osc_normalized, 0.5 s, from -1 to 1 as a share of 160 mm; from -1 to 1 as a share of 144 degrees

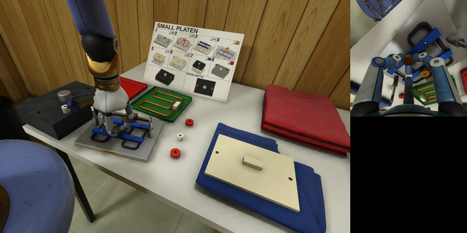R 413 41 51, 1 0 -100, 89 45 1, 19, tips 0 -18 146, 15 9 147, -15 9 146. Camera 109 -271 416, 74 30 -60, 42 -90 7

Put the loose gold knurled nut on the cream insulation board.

[0.002, 0.003, -0.002, -0.004, -0.001, 0.430, 0.95, 0.000, 0.000, 0.000, 0.000, 0.000, 0.000, 0.000, 0.000, 0.000]
